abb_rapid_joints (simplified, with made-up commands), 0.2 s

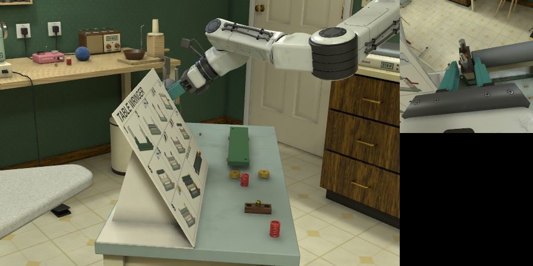R joints -87 74 92 107 -31 -59 120, 851 312 172, 71 37 -60, 46 -89 0, 35. Torso joints 449. Base. Camera 76 1376 517, 50 -80 -32, -84 -53 2
MoveAbsJ [-86.9,74.5,92.5,107.3,-30.9,-59.5,120.4], v10, fine, tool0;
g_MoveTo 34.9;
Set_torso [449.4];
Set_base [0.0,0.0,0.0];

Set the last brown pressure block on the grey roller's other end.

MoveAbsJ [-88.0,75.0,92.3,109.6,-31.2,-60.7,119.9], v60, fine, tool0;
Set_base [0.0,-0.1,0.0];
